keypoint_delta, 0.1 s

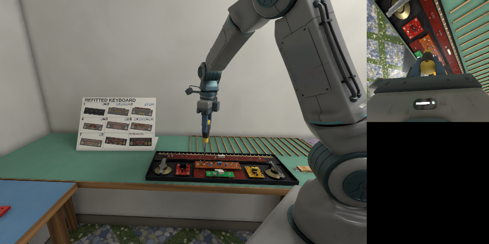R 97 246 691, 0 100 1, 46 0 89, 31. Base. Camera 445, 0 30 95, 100 -1 0

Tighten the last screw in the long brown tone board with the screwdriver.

R498504499488500523514500475
